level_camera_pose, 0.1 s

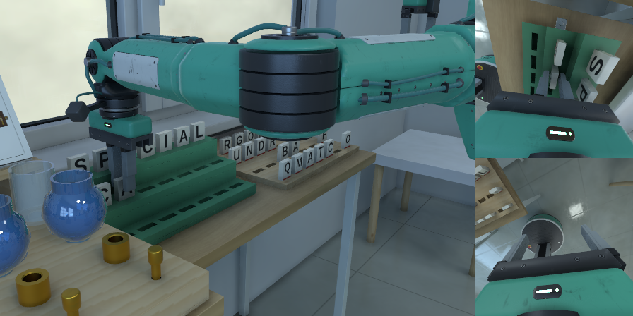R 499 103 1350, 0 100 0, 78 0 63, 110. L -192 306 767, 0 100 0, -79 0 62, 21. Base. Camera 369, 1 32 95, 100 -2 0
R625526587500600500578500563110 L452577442500600500421500562021 B500500500

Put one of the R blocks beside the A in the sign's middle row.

L452571442500600500421500562021
